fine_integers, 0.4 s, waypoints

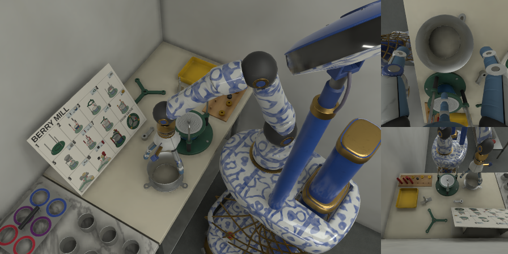R 337 267 117, 0 0 -100, 97 -23 0, 142, tips 0 -82 147, 71 41 147, -71 41 147. Base. Camera -151 711 1222, 38 -44 -82, -75 -66 1
33699,26697,11703,-24665,-19452,9,14210,0,-8214,14684,7123,4107,14671,-7080,4082,14691,0,0,0

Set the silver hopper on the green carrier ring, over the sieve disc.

32885,29511,10483,-24647,-19443,-48,14210,0,-8251,14614,7111,4112,14677,-7030,4047,14697,-8,18,-1
